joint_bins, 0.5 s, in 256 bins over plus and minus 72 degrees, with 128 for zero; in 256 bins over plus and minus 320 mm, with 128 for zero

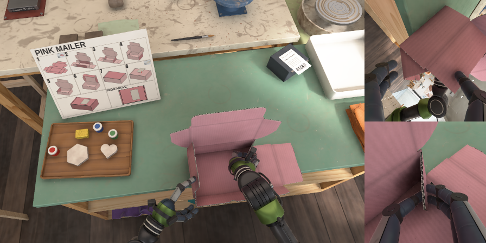R joints -25 3 106 -12 -54 138, 601 -86 885, 55 -41 -73, -60 -80 0, 0, tips 0 -5 144, 12 8 146, -12 8 145. L joints 22 -17 116 96 -63 123, 470 139 945, 43 -79 -43, 62 -8 78, 107, tips 0 65 145, 12 -60 147, -12 -60 147. Torso joints 597. Base. Camera 318 165 1828, 44 -3 -90, -12 -99 -3

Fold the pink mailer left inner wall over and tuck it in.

128 128 128 128 128 128 0 128 128 128 128 128 128 128 128 128 118 127 135 114 139 124 118 128 116 128 128 137 128 128 137 128 128 128 128 128
